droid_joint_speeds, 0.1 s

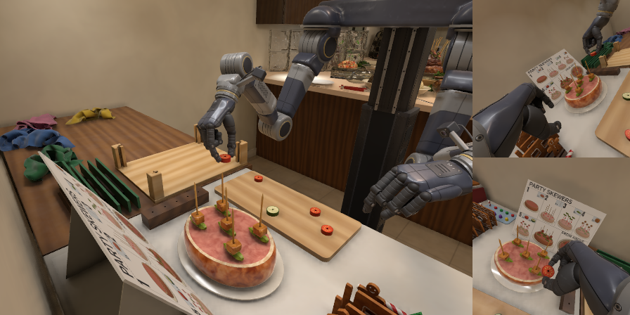R joints 9 37 -11 95 19 -92 16, 569 -136 209, -1 31 -95, 100 0 -1, 13, tips 15 28 124, 15 67 125, 6 44 69, -10 41 61, -22 40 56. L joints 6 19 26 105 51 -92 -44, 495 210 193, 27 -40 -88, -78 44 -44, 18, tips 15 -23 125, 16 -70 126, 6 -44 74, -10 -40 66, -22 -39 59. Torso joints 619. Base. Camera 965 328 489, -62 -66 -43, -73 68 1

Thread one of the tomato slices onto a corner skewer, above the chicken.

[-0.08, 0.26, 0.00, -0.37, 0.00, 0.12, 0.02, 1.00, 0.000, 0.000, 0.000, 0.000, 0.000, 0.000, 0.000, 0.000, 0.000, 0.000, 0.000, 0.000, 0.000, 0.000, 0.000, 0.00, 0.00, 0.00, 0.01, 0.00, 0.00, 0.00, 0.81, 0.000, 0.000, 0.000, 0.000, 0.000, 0.000, 0.000, 0.000, 0.000, 0.000, 0.000, 0.000, 0.000, 0.000, 0.000, 0.000, 0.000, 0.000, 0.00]
